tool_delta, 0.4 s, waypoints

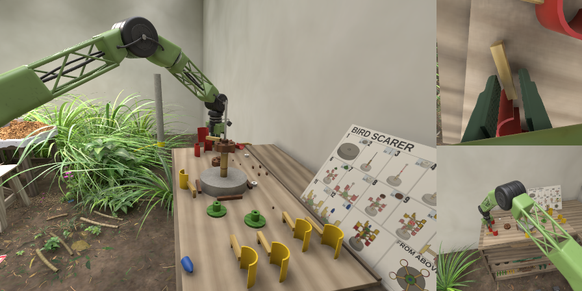R -8 385 1106, 0 100 0, 66 0 -75, 26. Base. Camera 413, 1 32 95, 100 -3 0

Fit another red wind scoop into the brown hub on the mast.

R500500500500500500474 B500500500
